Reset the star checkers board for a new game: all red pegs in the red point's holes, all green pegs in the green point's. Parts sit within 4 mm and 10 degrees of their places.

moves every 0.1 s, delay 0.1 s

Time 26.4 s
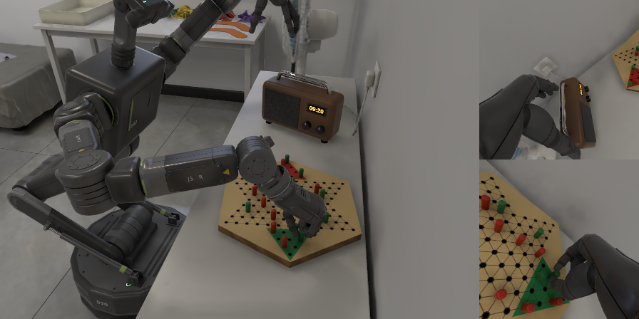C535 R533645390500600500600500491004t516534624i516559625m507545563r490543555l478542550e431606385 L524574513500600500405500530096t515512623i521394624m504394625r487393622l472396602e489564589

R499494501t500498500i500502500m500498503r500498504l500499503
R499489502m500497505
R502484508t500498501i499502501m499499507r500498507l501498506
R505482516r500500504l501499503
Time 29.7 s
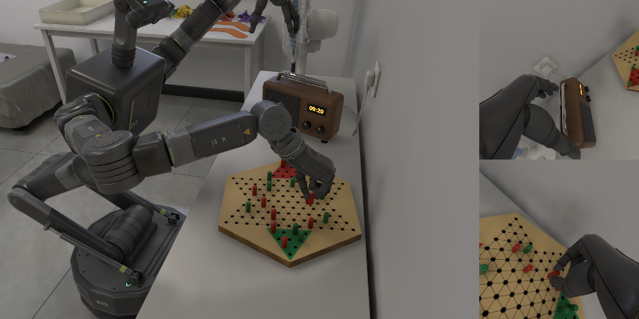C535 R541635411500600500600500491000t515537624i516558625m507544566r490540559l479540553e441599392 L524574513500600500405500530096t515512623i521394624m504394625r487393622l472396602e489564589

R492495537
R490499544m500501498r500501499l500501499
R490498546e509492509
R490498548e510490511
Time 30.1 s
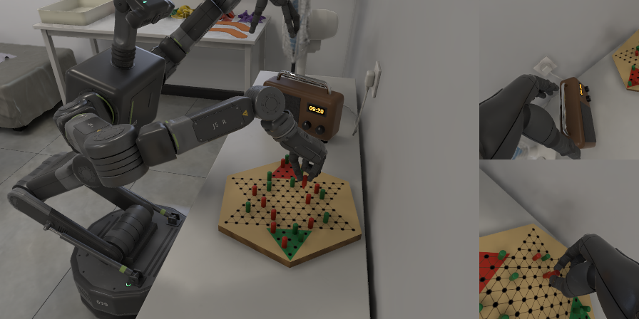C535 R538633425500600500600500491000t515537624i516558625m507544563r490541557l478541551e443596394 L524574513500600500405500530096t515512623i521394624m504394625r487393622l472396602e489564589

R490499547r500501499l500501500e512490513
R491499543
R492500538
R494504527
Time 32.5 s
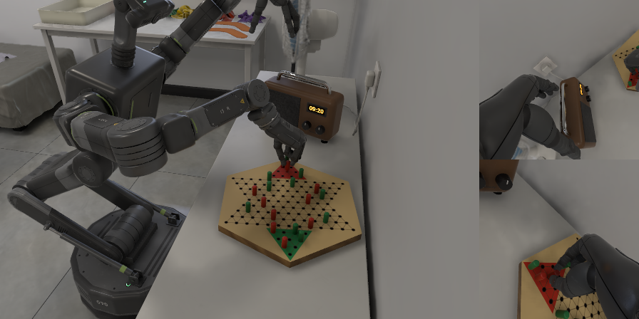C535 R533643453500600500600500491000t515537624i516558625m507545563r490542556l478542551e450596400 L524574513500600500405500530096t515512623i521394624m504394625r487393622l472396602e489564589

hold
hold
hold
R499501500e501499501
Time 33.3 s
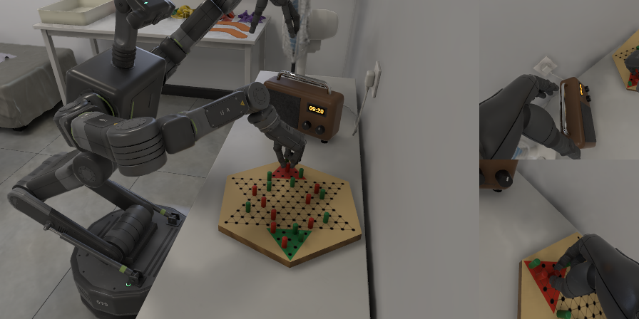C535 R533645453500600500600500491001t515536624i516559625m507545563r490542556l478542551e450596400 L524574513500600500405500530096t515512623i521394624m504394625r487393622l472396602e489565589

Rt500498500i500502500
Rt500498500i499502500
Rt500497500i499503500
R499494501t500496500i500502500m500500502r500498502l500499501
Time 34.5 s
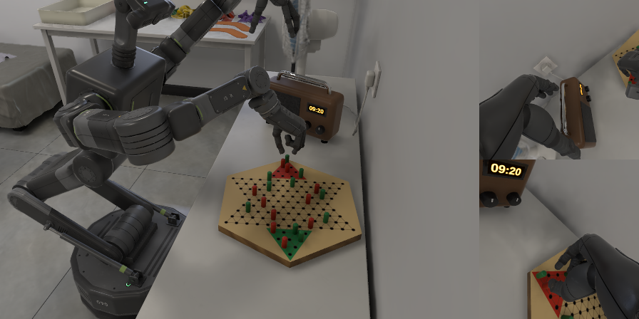C535 R534638461500600500600500491008t515530624i515563625m506544574r490540564l479539559e454593404 L524574514500600500405500530096t515512623i521394624m504394625r487393622l472396602e489564589

R500503506
hold
hold
hold
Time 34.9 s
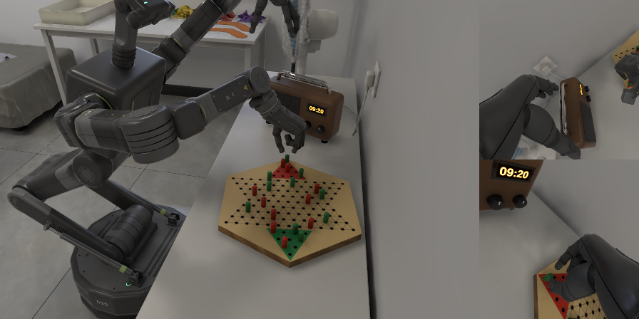C535 R534640463500600500600500491008t515530624i515563625m506544574r490540566l479539559e455593406 L524574513500600500405500530096t515512623i521394624m504394625r487393622l472396602e489564589

R498504500
R498509500e501503500
R499512500e501503500
R499510500t500503500i500498500
R499507500t500505500i500496500
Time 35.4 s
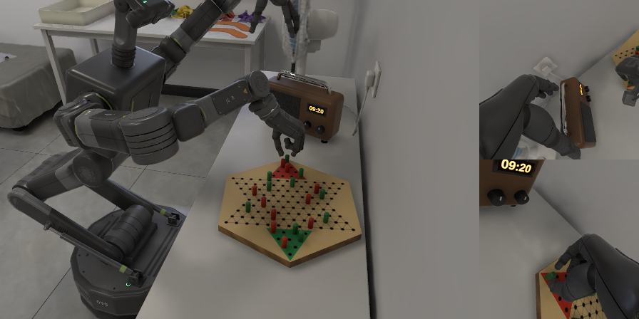C535 R534643463500600500600500491008t515530624i515563625m506544574r490540566l479539559e455594406 L524574513500600500405500530096t515512623i521394624m504394625r487393622l472396602e489564589

Rt500505500i500496500
R499499500t500505500i500495500
Rt500505500i501495500
R499499500t500502499i500498499
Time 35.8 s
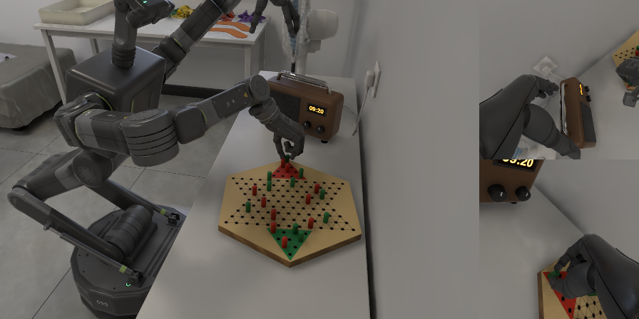C535 R534645463500600500600500491002t515535625i516559626m506544574r490540566l479539559e456594406 L524574514500600500405500530096t515512623i521394624m504394625r487393622l472396602e489564589

Rt501506497i501494497m500500498r500500499l500500499
R499497500t501511496i501490496m500500497r500500497l500500497
R499494500i502490496m500500497l501500497
R499490500i502490497m500500497r500500497
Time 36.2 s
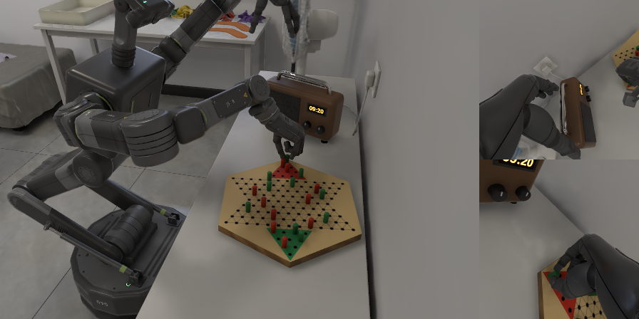C535 R534645463500600500600500491000t515536624i516558625m506544573r490540564l479539558e456595406 L524574514500600500405500530096t515512623i521394624m504394625r487393622l472396602e489564589

R499486500m500500497r500500497l501501498
R499481500m500500497l500500498
R499478498m500500497r500500497l500500498
R498479492500502500500m500500497l500500498
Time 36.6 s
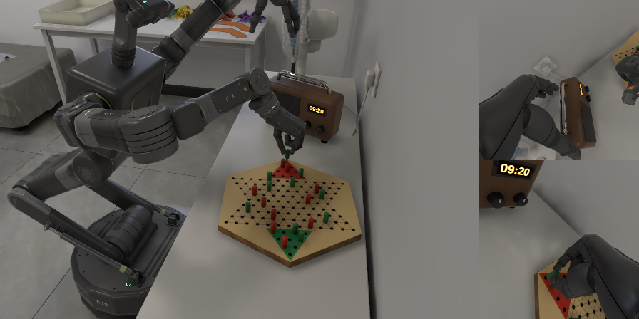C535 R534640463500600500600500491000t515536624i516558625m507544569r490540561l479540555e455592406 L524574514500600500405500530096t515512623i521394624m504394625r487393622l472396602e489564589

R497483483500506500500m500500497r500501497l500501498
R497489468500510500500e488494490
R496495456500513500500t502510497m500500497r499501498l500501498
R494498448500516500500
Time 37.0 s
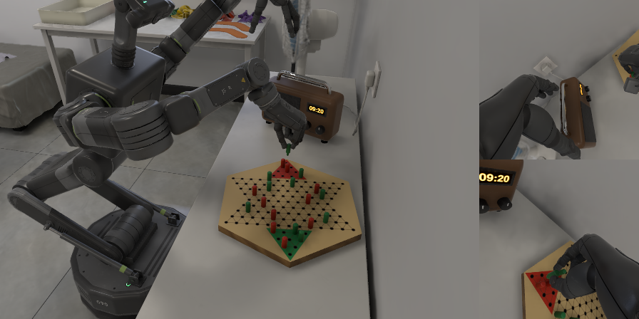C535 R533633456500600500599500483000t515536624i516558625m507544565r491541557l479541553e452589404 L524574514500600500405500530096t515512623i521394624m504394625r487393622l472396602e489564589

R494498446500517500500
R494499446500517500500m500501499r500502499l500501499e483503485
R494499445499517500500e482501486
R494499446499517500500e484502488
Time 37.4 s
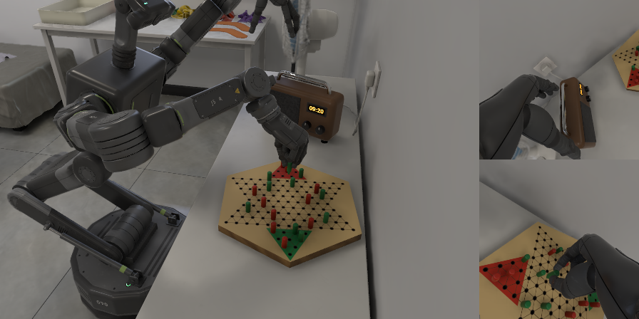C535 R531633433500600501592500460000t516536624i517558625m507544563r490542556l478541551e443591396 L524574513500600500405500530096t515512623i521394624m504394625r487393622l472396602e489564589

R495500446500517500500e488504490
R495499446500517500500e489504491
R495498448499516500500e491504494
R495498451499516500500e493503495
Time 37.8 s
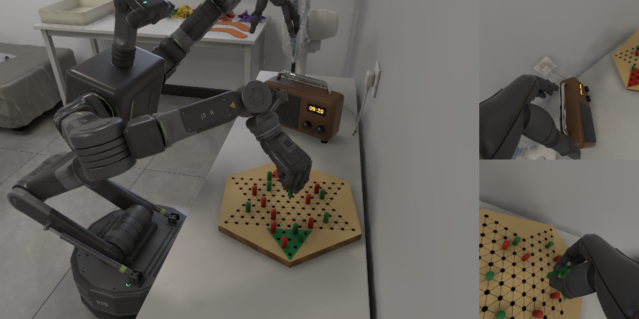C535 R529633410500600501579500439001t516536624i517558625m507545563r490543556l478542551e437592391 L524574513500600500405500530096t515512623i521394624m504394625r487393622l472396602e489565589

R495499456500514500500e495503496
R496504469500510500500
R498509483499505500500
R499514494499502500500
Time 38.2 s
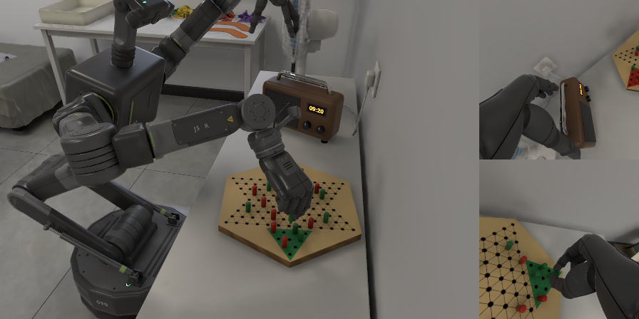C535 R527634392500600501565501424001t516536624i517558625m507545563r490543556l478542551e434593389 L524574513500600500405500530096t515512623i521394624m504394625r487393622l472396602e489564589

R499516499
R499515501
R499510501
R499505501
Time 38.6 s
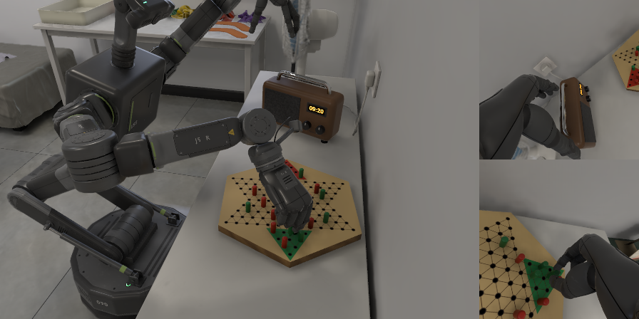C535 R527640390500600500564500423001t516536624i517558625m507545563r490543556l478542551e434596388 L524574513500600500405500530096t515512623i521394624m504394625r487393622l472396602e489564589

hold
hold
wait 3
R500498502
hold
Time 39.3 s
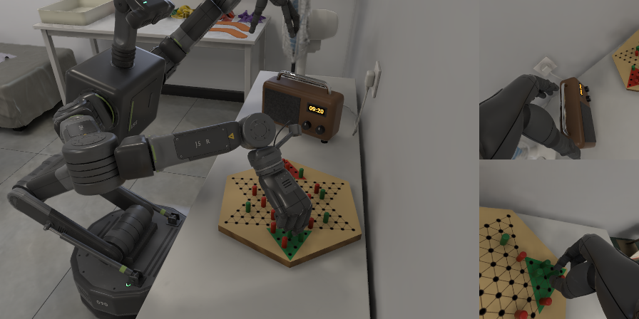C535 R527642390500600500564500423001t516536624i517558625m507545563r490543556l478542551e434597388 L524574513500600500405500530096t515512623i521394624m504394625r487393622l472396602e489564589

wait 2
R499499501
R499501501
R499502501
R499502500
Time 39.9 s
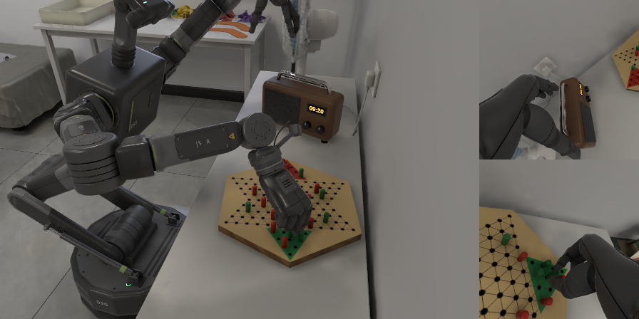C535 R527642390500600500564500423001t516536624i517558625m507545563r490543556l478542551e434597388 L524574513500600500405500530096t515512623i521394624m504394625r487393622l472396602e489564589

R500501500
R500500501
hold
R499499501
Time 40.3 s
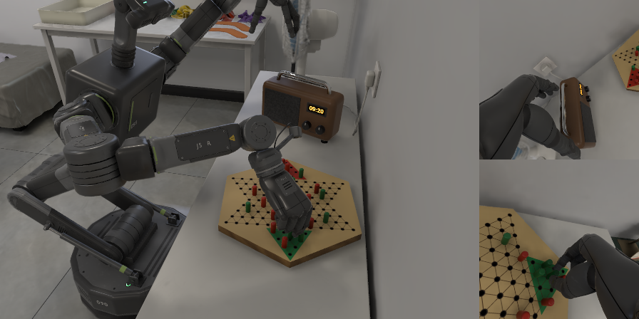C535 R527643390500600500564500423001t516536624i517558625m507545563r490543556l478542551e434598388 L524574513500600500405500530096t515512623i521394624m504394625r487393622l472396602e489564589

hold
hold
R499502501
R499504501t501508498i500493498
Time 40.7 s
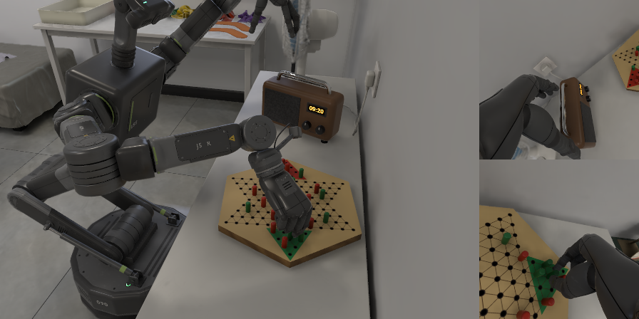C535 R527643390500600500564500423001t516536624i517558625m507545563r490543556l478542551e434598388 L524574513500600500405500530096t515512623i521394624m504394625r487393622l472396602e489564589

R499504501t500503499i500498499
Rt500499500i501500500
Rt500498500i501501500
R499499500t500498500i500502500
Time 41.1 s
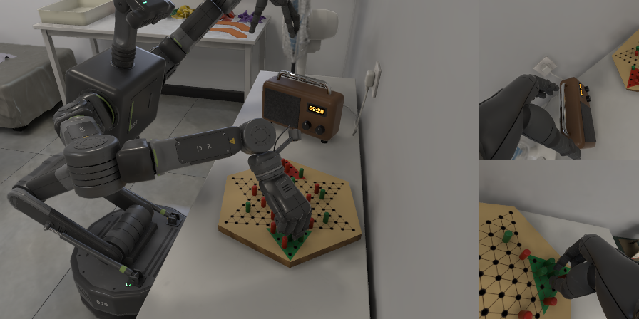C535 R527645390500600500564500423003t515535624i517559625m507545563r490543556l478542551e434598388 L524574513500600500405500530096t515512623i521394624m504394625r487393622l472396602e489564589

Rt500498500i499502500
R499498501t500498500i499503500
R499494501t500497500m500500502r500499502l500499501
R499489501m500499507r500498506l501498505
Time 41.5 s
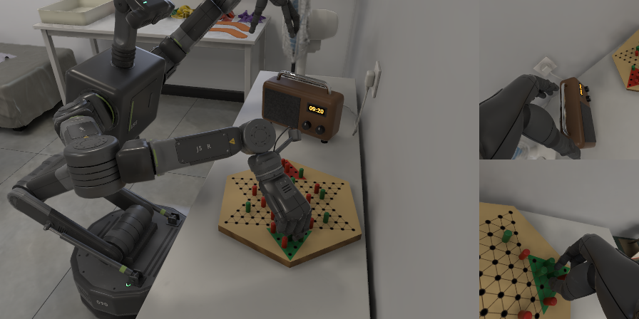C535 R527645390500600500564500423006t515532624i516562625m507545563r490543556l478542551e434599388 L524574513500600500405500530096t515512623i521394624m504394625r487393622l472396602e489564589

R498484499m500499505r500499505l500498504e499491502
R497482498m500497505r500499503l501498506
R495486495m500499504r500498504
R493492492m500499504l501500504
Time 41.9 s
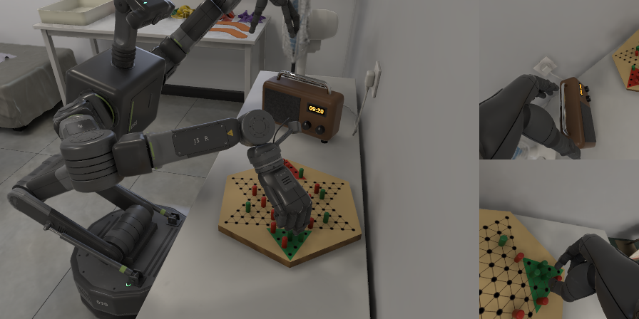C535 R526639389500600500564500423007t515530624i516563625m507542570r490541561l479539557e433596388 L524574513500600500405500530096t515512623i521394624m504394625r487393622l472396602e489564589

R493498492r500500502
R494501493m499501502r500500502l500500501
R496502496r500501502
R497502498
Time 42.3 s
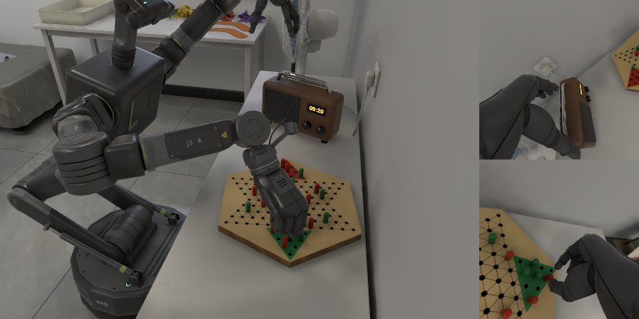C535 R524639386500600500564500423008t515530624i516563625m506543573r490540565l479539560e430596387 L524574513500600500405500530096t515512623i521394624m504394625r487393622l472396602e489564589

Rm500501501
hold
hold
R500504501
R500509501
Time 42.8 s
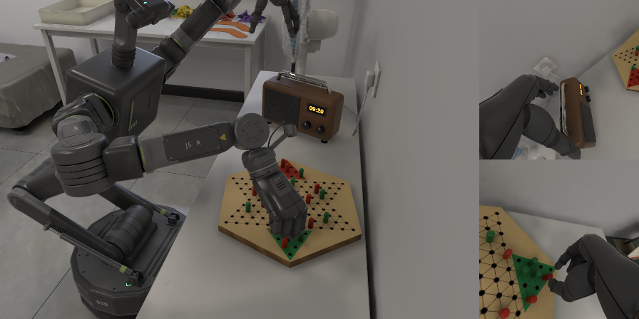C535 R524640386500600500564500423008t515530624i516563625m506544574r490540566l479539560e430597386 L524574513500600500405500530096t515512623i521394624m504394625r487393622l472396602e489564589

R499512501
R499510501t500502500i500497500
R499507501t500504500i500495500
Rt500504500i500495500
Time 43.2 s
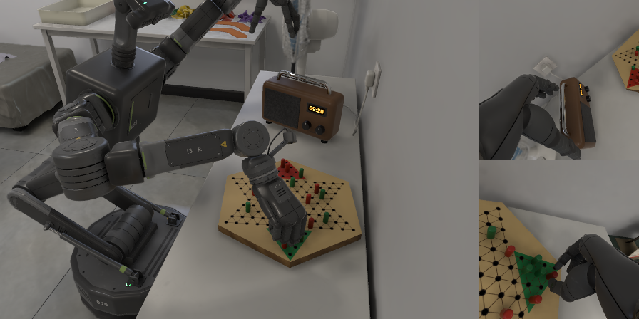C535 R524644386500600500564500423007t515531624i516562626m506544574r490540566l479539560e430599386 L524574513500600500405500530096t515512623i521394624m504394625r487393622l472396602e489564589

Rt500504500i501495500
Rt500504500i501494500
Rt500502499i500496499
Rt501507498i501492497m500500498r500500498l500500498
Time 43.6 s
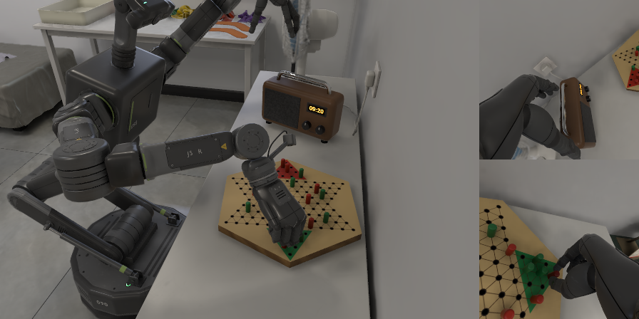C535 R524645386500600500564500423002t515534625i516558626m506544574r490540566l479539560e430599386 L524574513500600500405500530096t515512623i521394624m504394625r487393622l472396602e489564589

R499497501t501511496i502489495m500500497r500500497l501500497
R499493501i502490496m500500497r500500497
R499489501t501513496i502489496m500500497r500500497l501501497
R499486501m500500497r500500497
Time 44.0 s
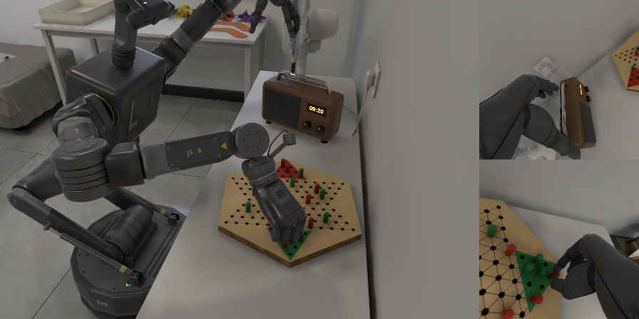C535 R524644386500600500564500423001t515535624i516556625m506544572r490540563l479539557e430599386 L524574513500600500405500530096t515512623i521394624m504394625r487393622l472396602e489564589

R500482501m500500497r500500497l500500498
R500478503t501511497m500500497r500500497l500500498
R500478509e504489505
R499481517m500500497r500501497l500501498e504488505
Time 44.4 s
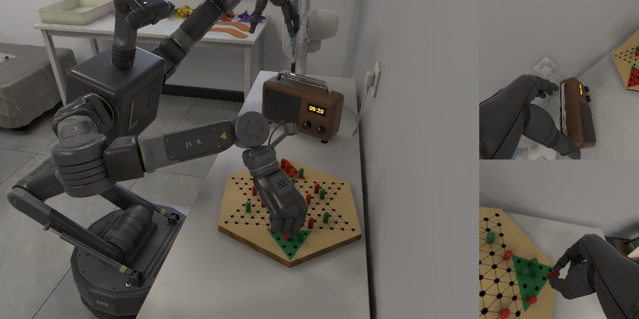C535 R524638386500600500564500423000t515535624i517557625m506544568r491540560l479540554e430596386 L524574513500600500405500530096t515512623i521394624m504394625r487393622l472396602e489564589

R500489530e509491508
R501496541t502511496m500500497l500501498e514494509
R502498548r499501499e517493512
R502498551e519492514
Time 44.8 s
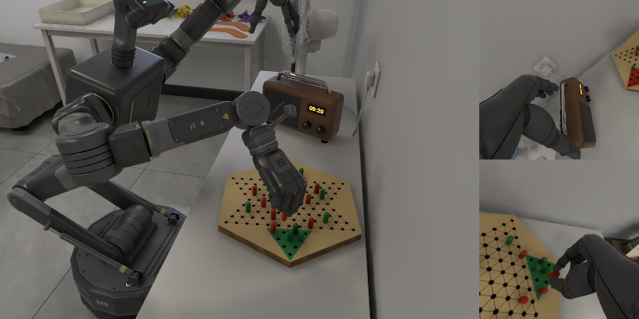C535 R524633397500600500564500423000t515535624i517557625m506544565r491541557l479541552e433592389 L524574513500600500405500530096t515512623i521394624m504394625r487393622l472396602e489564589

R501499551e522492517
R501499551m500501499r500501499l500501500e521493517
R501499551e523493520
R502498551e524492523
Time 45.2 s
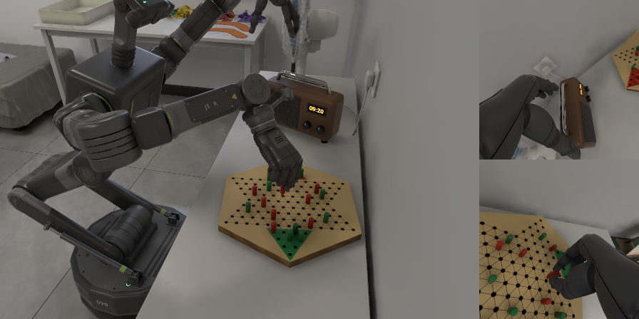C535 R525633418500600500564500423000t516535624i517557625m506545563r490542556l478541551e441589396 L524574513500600500405500530096t515512623i521394624m504394625r487393622l472396602e489564589

R501498551
R501498550
R501499546
R501500541
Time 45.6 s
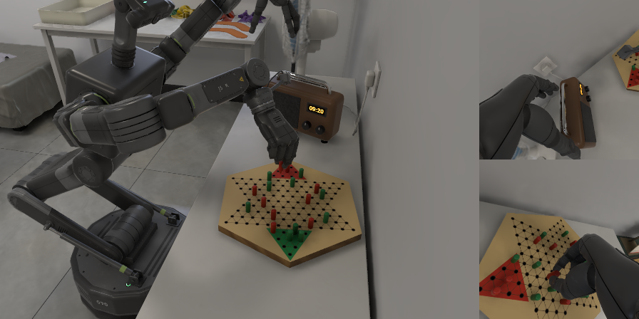C535 R526633440500600500564500423001t516535624i517557625m506545563r490542556l478542551e451586405 L524574513500600500405500530096t515512623i521394624m504394625r487393622l472396602e489564589

R500504529e514499518
R500510516e509501510
R499514506
R499517502
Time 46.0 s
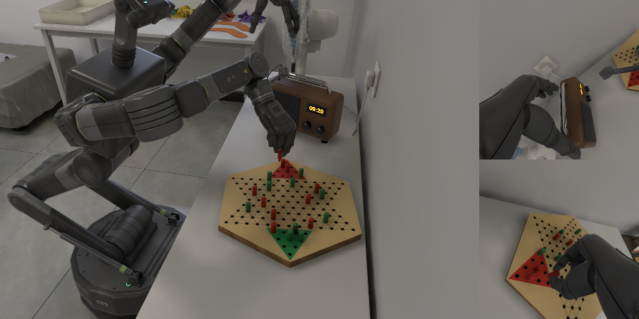C535 R527635453500600500564500423001t516535624i517557625m506545563r490542556l478542551e457585413 L524574514500600500405500530096t515512623i521394624m504394625r487393622l472396602e489564589

R499515500
R499511499
R499505499
hold
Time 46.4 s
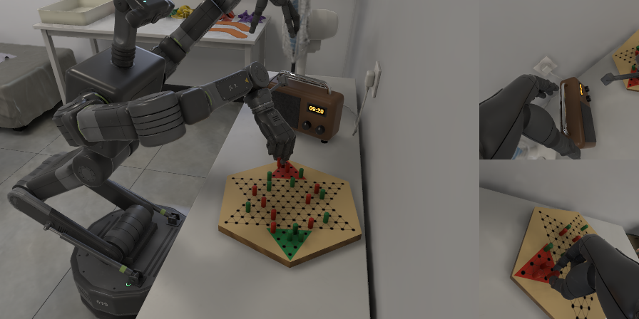C535 R527641453500600500564500423001t516535624i517557625m506545563r490542556l478542551e458588413 L524574513500600500405500530096t515512623i521394624m504394625r487393622l472396602e489564589

hold
hold
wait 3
R498499499t503511497r500501500
hold
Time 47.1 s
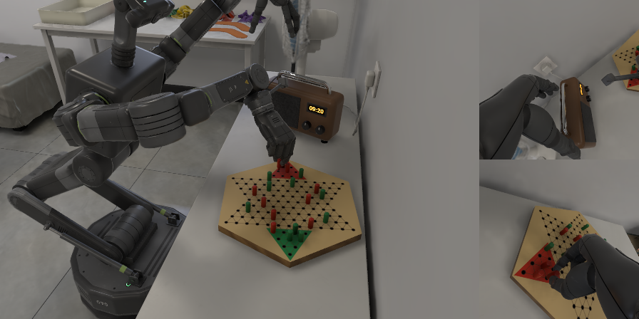C535 R527642453500600500564500423001t516535624i517557625m506545563r490542556l478542551e459589412 L524574514500600500405500530096t515512623i521394624m504394625r487393622l472396602e489564589

hold
hold
R499500500
R499501500
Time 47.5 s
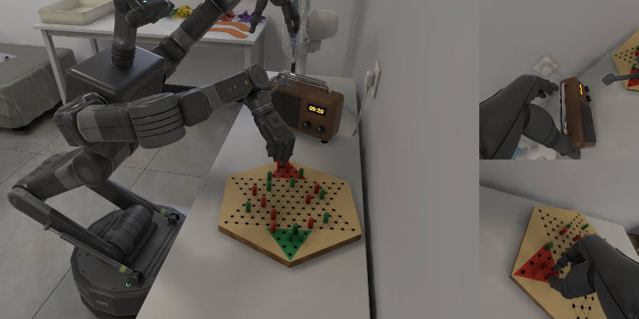C535 R527642453500600500564500423001t517535624i517557625m506545563r490543556l478542551e458589412 L524574514500600500405500530096t515512623i521394624m504394625r487393622l472396602e489564589

R499502500
R499502500
R499502499
hold
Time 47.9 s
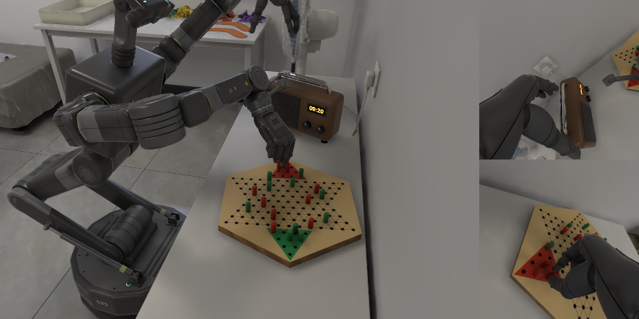C535 R527643453500600500564500423001t517535624i517557625m506545563r490543556l478542551e459589412 L524574514500600500405500530096t515512623i521394624m504394625r487393622l472396602e489564589

hold
R499499500
hold
R499501500
R499504500
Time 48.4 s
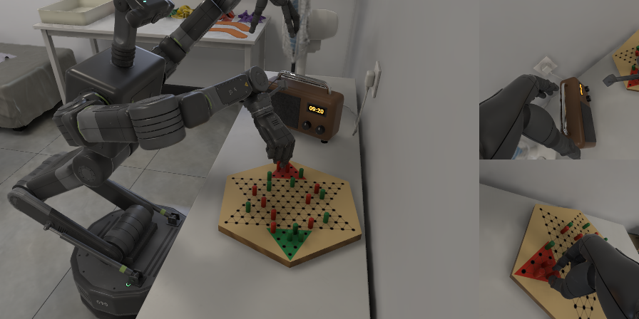C535 R527643453500600500564500423001t517535624i517557625m506545563r490543556l478542551e459589412 L524574514500600500405500530096t515512623i521394624m504394625r487393622l472396602e489564589

R499504500t500506498i500494498
R499502500t500501500i500499500
R499500500t500499500i500501500
Rt500498500i500502500
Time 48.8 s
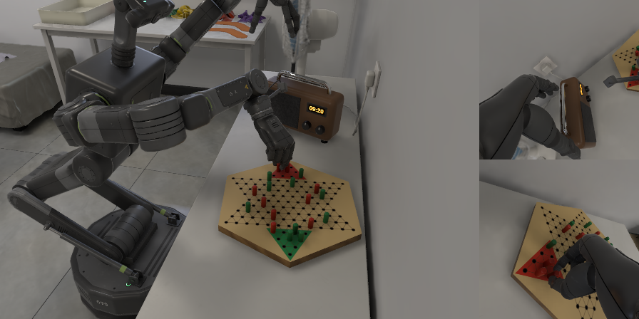C535 R527645453500600500564500423003t517534624i516558626m506545563r490543556l478542551e459590412 L524574514500600500405500530096t515512623i521394624m504394625r487393622l472396602e489564589

R499499500t500498500i500502500
Rt500497500i500503500
R499496500i500504500m500500502r500499501l500499501
R499492500t499499500i499504500m500501504r500500503l500500503
